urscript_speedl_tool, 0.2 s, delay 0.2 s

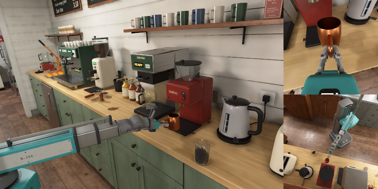R 99 531 978, 83 34 45, 48 -1 -87, 10. Camera 627, -2 33 94, 100 7 0

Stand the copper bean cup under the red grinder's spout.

speedl(in_tool([0.050, -0.072, 0.138, 0.10, 0.00, -0.04]), a=5)
rq_move(255)
